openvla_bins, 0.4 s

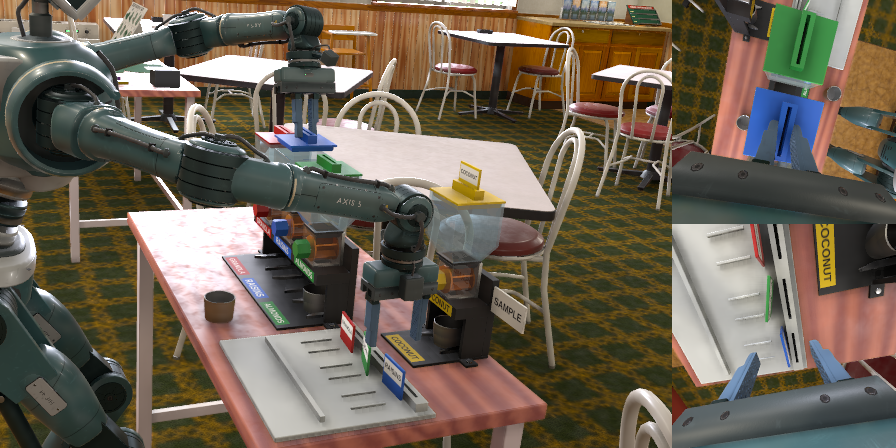R 91 174 1301, -8 95 32, 90 -7 42, 70. L -59 -180 1608, 2 100 8, -92 5 -39, 18. Base. Camera 667, 8 -95 -31

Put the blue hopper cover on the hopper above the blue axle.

130 144 126 128 129 128 69 127 139 131 128 128 128 21 128 128 128
